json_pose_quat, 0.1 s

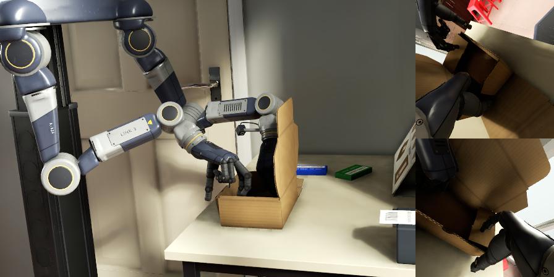R 472 13 75, 20 -14 -97, 97 17 17, 72, tips 13 -8 124, 24 70 126, 8 88 124, -10 40 67, -21 39 60. L 503 219 22, 26 15 -95, -6 99 14, 0, tips 17 -40 124, 21 -54 127, 3 -50 122, -10 -41 66, -22 -39 60. Base. Camera 1125 -1115 498, -52 83 -21, 85 51 -7
{"right": {"position": [0.472, 0.013, 0.075], "rotation": [0.121, 0.642, 0.757, 0.013], "gripper": 0.072, "thumb": [0.013, -0.008, 0.124], "index": [0.024, 0.070, 0.126], "middle": [0.008, 0.088, 0.124], "ring": [-0.010, 0.040, 0.067], "little": [-0.021, 0.039, 0.060]}, "left": {"position": [0.503, 0.219, 0.022], "rotation": [0.131, -0.018, 0.988, 0.075], "gripper": 0.000, "thumb": [0.017, -0.040, 0.124], "index": [0.021, -0.054, 0.127], "middle": [0.003, -0.050, 0.122], "ring": [-0.010, -0.041, 0.066], "little": [-0.022, -0.039, 0.060]}, "base": [0.000, 0.000, 0.000]}

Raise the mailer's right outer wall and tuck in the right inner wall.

{"right": {"position": [0.472, 0.013, 0.073], "rotation": [0.119, 0.642, 0.757, 0.011], "gripper": 0.079, "thumb": [0.011, -0.016, 0.122], "index": [0.024, 0.070, 0.125], "ring": [-0.011, 0.040, 0.066], "little": [-0.021, 0.039, 0.059]}, "left": {"position": [0.502, 0.220, 0.008], "rotation": [0.123, -0.019, 0.989, 0.074], "thumb": [0.018, -0.058, 0.117], "index": [0.022, -0.058, 0.128], "middle": [0.004, -0.042, 0.119], "ring": [-0.010, -0.040, 0.067], "little": [-0.021, -0.039, 0.060]}}
